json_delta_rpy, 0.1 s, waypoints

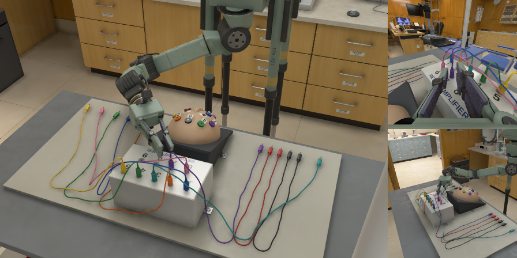R 887 12 168, 65 72 -22, 75 -66 4, 18. Base. Camera 1649 409 896, -73 -30 -62, -37 93 -2

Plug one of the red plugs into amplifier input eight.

{"arm": {"position": {"x": -8.8, "y": -1.5, "z": 22.7}, "rotation": {"roll": -0.2, "pitch": 0.2, "yaw": 0.2}, "grip": 0.14}}
